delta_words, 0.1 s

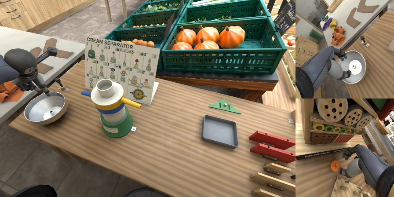R 826 550 197, 1 100 0, 92 0 40, 36, tips 15 21 124, 23 72 125, 7 72 125, -10 40 66, -21 39 60. L -456 441 410, 0 100 0, 86 0 -51, 46, tips 15 -16 124, 23 -77 126, 6 -77 125, -9 -40 66, -21 -39 59. Base. Head 9 50. Camera 1405, 0 77 64, 100 0 0

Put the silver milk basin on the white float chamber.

R right 0 close 1t500500500i500500500m500500500r500500500l500500500 L left 26 down 18 near 3 ccw 8 close 1t500500500i500500500m500501500r500500500l500500500 B500500500 E501500
